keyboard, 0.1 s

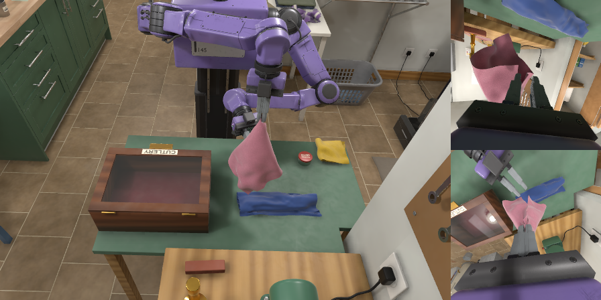R 123 569 659, 0 98 -18, 97 -4 -22, 3. L 135 748 706, 33 21 -92, 94 0 34, 22. Base. Camera 931, 3 73 68, 100 -4 0

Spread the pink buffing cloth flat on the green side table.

L> d2 f1 s6
